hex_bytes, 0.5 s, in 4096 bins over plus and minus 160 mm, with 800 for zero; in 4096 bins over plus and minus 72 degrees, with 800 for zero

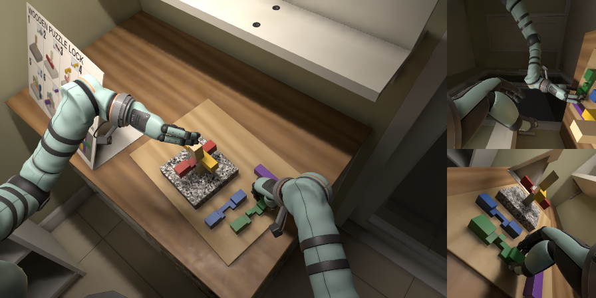R 52 737 324, 0 100 0, -62 0 78, 19, tips 13 21 105, 18 52 106, 4 53 105. L -108 521 379, 73 64 24, -59 41 70, 45, tips 13 -11 105, 17 -68 106, 3 -69 105. Base. Camera 1507, -5 84 55, 100 6 0

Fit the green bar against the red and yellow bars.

8018015FA800800800F3F8078277F27FF7E27E88007EF7F779363F6E6A20796A826FE800800800800800800800800800800800800
